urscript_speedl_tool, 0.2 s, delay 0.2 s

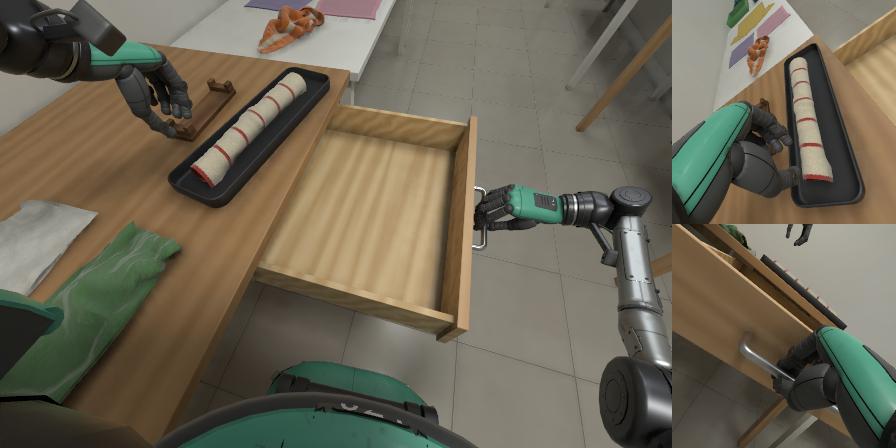R 299 500 315, -53 84 15, -80 -55 23, 0, tips 16 43 122, 22 52 126, 6 49 123, -12 52 121, -28 58 110. L -251 251 355, 2 100 7, -20 8 -98, 26, tips 15 -26 124, 21 -68 125, 4 -67 125, -13 -68 122, -28 -70 109. Base. Head 11 49. Camera 1261, -2 84 54, 100 3 0

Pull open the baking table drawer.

speedl(in_tool([0.000, -0.020, -0.013, 0.00, 0.00, 0.00]), a=5) # right
rq_move(255) # right
set_thumb([0.000, 0.000, 0.000]) # right
set_index([0.000, 0.000, 0.000]) # right
set_middle([0.000, 0.000, 0.000]) # right
set_ring([0.000, 0.000, 0.000]) # right
set_little([0.000, 0.000, 0.000]) # right
speedl(in_tool([0.000, 0.000, 0.000, 0.00, 0.00, 0.00]), a=5) # left
rq_move(186) # left
set_thumb([0.000, 0.000, 0.000]) # left
set_index([0.000, 0.000, 0.000]) # left
set_middle([0.000, 0.000, 0.000]) # left
set_ring([0.000, 0.000, 0.000]) # left
set_little([0.000, 0.000, 0.000]) # left
set_base([0.000, 0.000, 0.00])
set_head([0.00, 0.00])
